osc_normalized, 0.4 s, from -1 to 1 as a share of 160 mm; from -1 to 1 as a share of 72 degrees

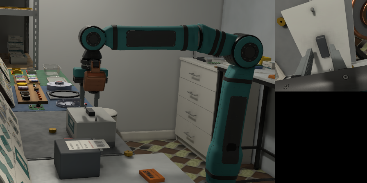R 553 4 128, 0 0 -100, -100 -7 0, 36. Base. Camera 708 1407 465, -22 -95 -20, -98 21 6

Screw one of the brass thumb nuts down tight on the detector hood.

[0.393, -0.229, -0.001, 0.001, 0.001, -0.378, 0.34, 0.000, 0.000, 0.000]
